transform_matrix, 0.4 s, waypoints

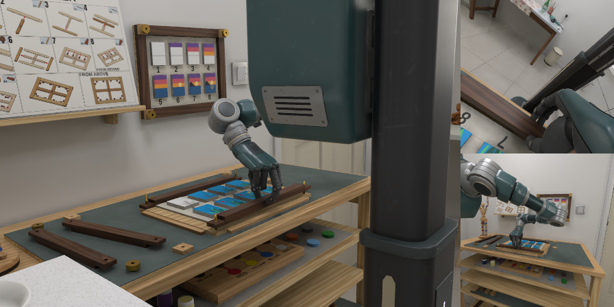R 308 -164 55, -2 -4 -100, -100 -1 2, 22, tips 14 26 124, 23 63 125, 5 63 125, -10 38 58, -22 42 51. Base. Camera -322 611 357, 68 -71 -19, -73 -69 -4
matrix: 0.006 -1.000 -0.023 0.308 -0.999 -0.005 -0.036 -0.164 0.036 0.023 -0.999 0.055; gripper: 0.022; thumb: 0.014 0.026 0.124; index: 0.023 0.063 0.125; middle: 0.005 0.063 0.125; ring: -0.010 0.038 0.058; little: -0.022 0.042 0.051
base: 0.000 0.000 0.000

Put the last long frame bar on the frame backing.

matrix: 0.006 -1.000 -0.022 0.307 -0.999 -0.006 -0.035 -0.164 0.035 0.023 -0.999 0.049; gripper: 0.008; thumb: 0.019 0.063 0.108; index: 0.020 0.043 0.117; middle: 0.005 0.047 0.117; little: -0.021 0.041 0.052
base: 0.000 0.001 0.000
